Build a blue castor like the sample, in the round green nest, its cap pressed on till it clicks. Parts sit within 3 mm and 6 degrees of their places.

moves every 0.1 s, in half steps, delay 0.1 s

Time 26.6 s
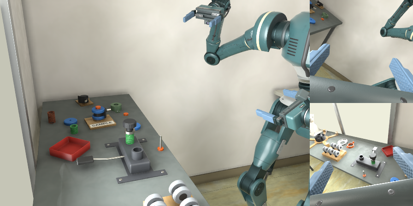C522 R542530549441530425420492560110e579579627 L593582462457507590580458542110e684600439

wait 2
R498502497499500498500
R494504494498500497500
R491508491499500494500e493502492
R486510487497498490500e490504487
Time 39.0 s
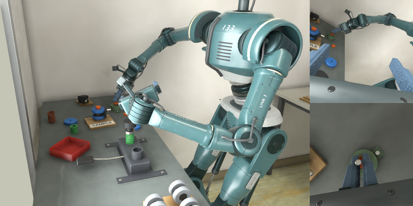C522 R451634595449586507514500599007e521559646 L487582486493507599590458510110e563600431

R500512500
R500512500
R500508500
hold
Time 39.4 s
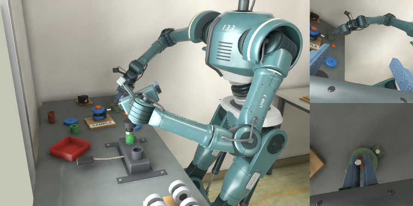C522 R451637595449586507514500599007e521560646 L487582486493507599590458510110e563600431

hold
R500500500500500500521
hold
hold
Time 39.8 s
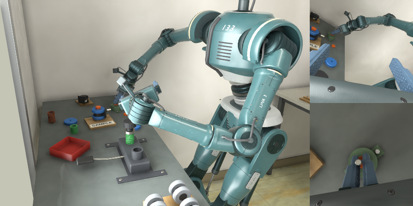C522 R451637595449586507514500599016e521560646 L487582486493507599590458510110e563600431

hold
hold
hold
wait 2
R500478500500500500513
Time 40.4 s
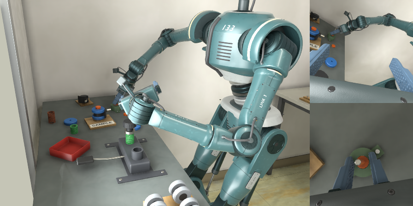C522 R451637595449586507514500599028e521560646 L487582486493507599590458510110e563600431

R502454499500498500539
R503436494500494500500
R508432486499490498540
R519452464501486497537
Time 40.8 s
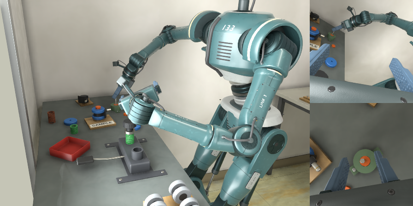C522 R452624594449586505510500600056e523554648 L487582486493507599590458510110e563600431

R533478440502482499500
R543498421501474497500
R548510409501470497500
R550518406501466497500e472536474
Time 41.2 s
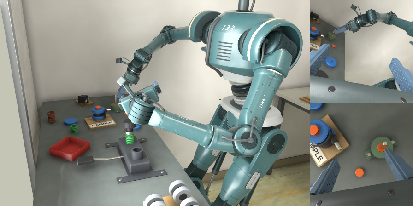C522 R461622577450587496491499600084e520559646 L487582486493507599590458510110e563600431

R550520406501466497500e470536471
R550520406501466497500
R551522407501468497500
R550522413499474498500
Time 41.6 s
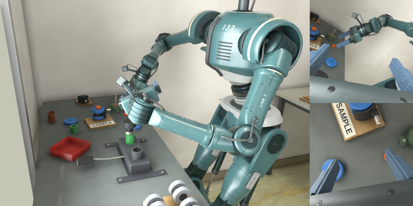C522 R473627556455588484466499594084e513568637 L487582486493507599590458510110e563600431

R545518420499478498500
R533514440501486497500
R522510461
R510504481
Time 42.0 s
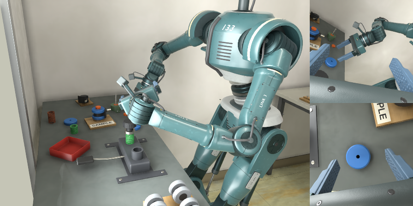C522 R480630542458588480456499590084e509577628 L487582486493507599590458510110e563600431

R504502495
hold
hold
R494532497498500501492
R489562492498498501490
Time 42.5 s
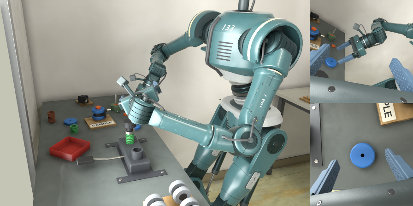C522 R481631542458588479456500590083e509579627 L487582486493507599590458510110e563600431

R486564492e502518487
R486552492
R490528494
hold
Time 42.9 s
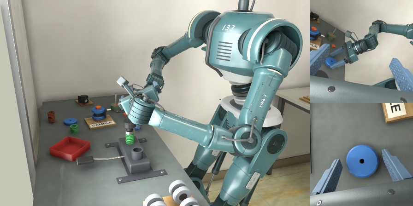C522 R478644540458588479455500589074e510583625 L487582486493507599590458510110e563600431

hold
hold
R500500500500500500475
hold
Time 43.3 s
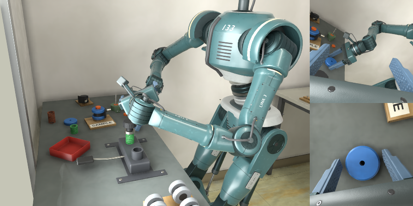C522 R478644540458588479455500589071e510583625 L487582486493507599590458510110e563600431

hold
hold
hold
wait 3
R499480503500502500500
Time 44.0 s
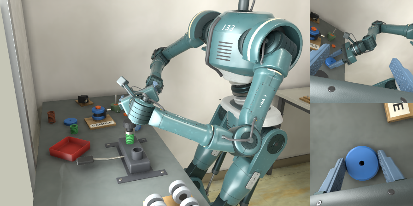C522 R478644540458588479455500589059e510583625 L487582486493507599590458510110e563600431

R498456505500504500500
R492436518500510500500
R483430535500516500500
R473440558500522500500
